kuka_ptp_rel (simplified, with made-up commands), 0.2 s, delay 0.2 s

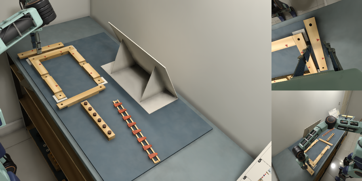R joints -16 80 66 73 107 -71 -95, 434 455 50, 0 0 -100, 3 100 0, 52. Torso joints 455. Base. Camera 11 -841 974, 50 54 -68, 79 -61 10

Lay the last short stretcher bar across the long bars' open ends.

PTP_REL {A1 -0.07, A2 0.33, A3 -0.22, A4 -0.13, A5 -0.18, A6 0.28, A7 -0.02}
